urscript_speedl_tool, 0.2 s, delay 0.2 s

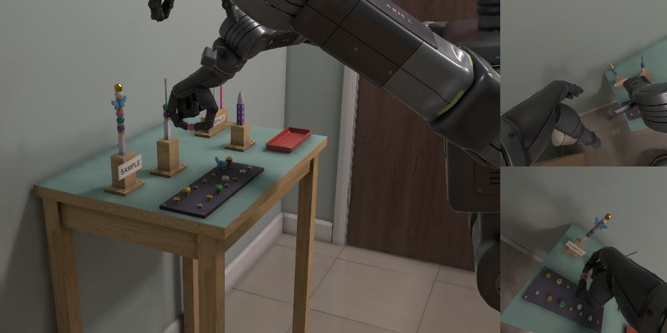R -108 374 1155, 0 100 0, -91 0 42, 4, tips 18 33 106, 18 60 108, 7 44 66, -10 41 59, -22 41 54. L -83 130 1015, 0 100 0, 97 0 -26, 96, tips 15 12 123, 21 -106 124, 4 -106 125, -13 -107 122, -28 -104 102. Camera 507, 0 36 93, 100 -1 0

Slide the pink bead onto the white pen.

speedl(in_tool([-0.115, 0.109, -0.167, 0.00, 0.00, 0.00]), a=5) # right
rq_move(251) # right
set_thumb([0.000, 0.000, 0.000]) # right
set_index([0.000, 0.000, 0.000]) # right
set_middle([0.000, 0.000, 0.000]) # right
set_ring([0.000, 0.000, 0.000]) # right
set_little([0.000, 0.000, 0.000]) # right
speedl(in_tool([0.000, 0.000, 0.000, 0.00, 0.00, 0.00]), a=5) # left
rq_move(0) # left
set_thumb([0.000, 0.000, 0.000]) # left
set_index([0.000, 0.000, 0.000]) # left
set_middle([0.000, 0.000, 0.000]) # left
set_ring([0.000, 0.000, 0.000]) # left
set_little([0.000, 0.000, 0.000]) # left
